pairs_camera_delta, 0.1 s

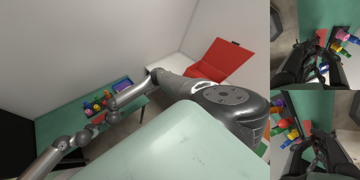R -198 214 734, -35 26 90, 45 89 -8, 0, tips 0 -8 146, 23 -4 144, 0 7 148, -23 -3 145. L -287 268 698, -15 16 98, -55 -84 5, 0, tips 0 8 145, 23 3 145, 0 -7 149, -23 4 145. Base. Camera 810, 0 -58 -82

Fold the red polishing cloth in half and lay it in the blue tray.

R: position x=-3 y=-24 z=-11 rotation rx=-2.5 ry=+1.3 rz=-0.9 thumb thumb_x=+0 thumb_y=+12 thumb_z=-6 index index_x=+0 index_y=+0 index_z=+0 middle middle_x=+0 middle_y=-10 middle_z=-4 ring ring_x=+0 ring_y=-1 ring_z=+0 | L: position x=-4 y=-23 z=-11 rotation rx=-2.5 ry=+1.3 rz=-0.9 thumb thumb_x=+0 thumb_y=-8 thumb_z=-4 index index_x=+0 index_y=+0 index_z=+0 middle middle_x=+0 middle_y=+10 middle_z=-4 ring ring_x=+0 ring_y=+0 ring_z=+0 | base forward=+0 left=+0 turn_left=+0.0
